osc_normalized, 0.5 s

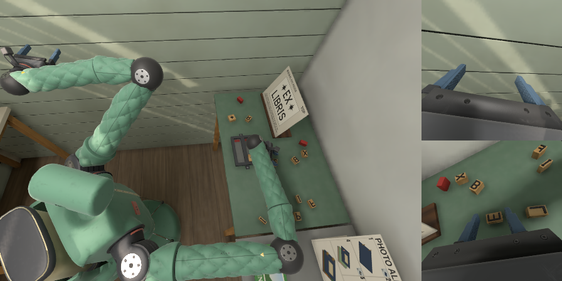R 884 -292 921, 46 -58 -67, -78 -62 0, 56. L 240 670 1345, 67 74 -7, 73 -67 -10, 110. Base. Camera 298 -349 1947, 32 33 -89, 76 -65 4

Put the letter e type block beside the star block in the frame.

[0.024, -0.041, -0.167, 0.002, 0.004, -0.011, -0.01, 0.004, -0.001, 0.000, 0.000, 0.000, 0.000, -1.00, 0.000, 0.000, 0.000]
